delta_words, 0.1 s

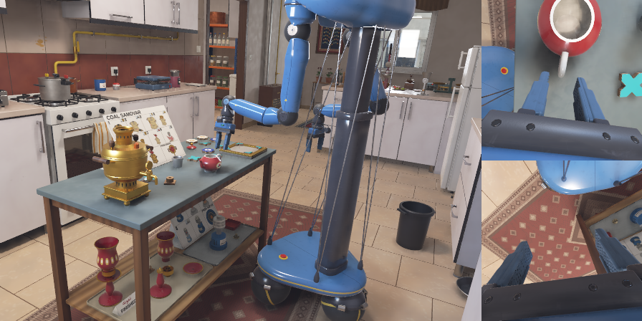R 448 529 1989, -3 100 4, -76 0 -65, 94. L -74 475 1739, -13 97 -22, -86 0 52, 38. Base. Camera 1330, 1 30 95, 100 -5 0

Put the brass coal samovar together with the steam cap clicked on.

R right 0 tipaway 0 L left 1 down 13 near 2 B500500500
